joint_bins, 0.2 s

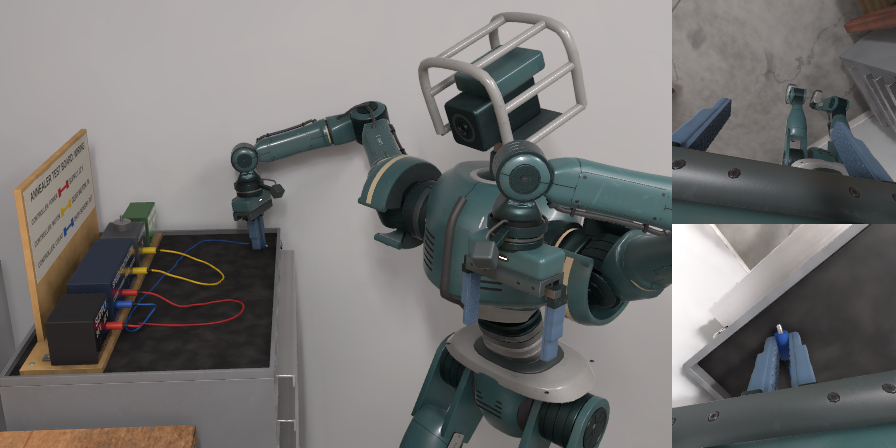R joints 63 130 -82 98 109 -81 -151, 110 -629 13, -6 12 -99, 88 47 0, 13. L joints 153 57 -123 109 -53 101 -133, 355 278 233, 0 0 -100, 0 -100 0, 110. Torso joints 394. Base. Camera 1070 792 696, -60 -72 -35, -76 65 -1

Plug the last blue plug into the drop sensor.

126 130 135 128 131 123 133 1 128 128 128 128 128 128 128 255 128 128 128 128
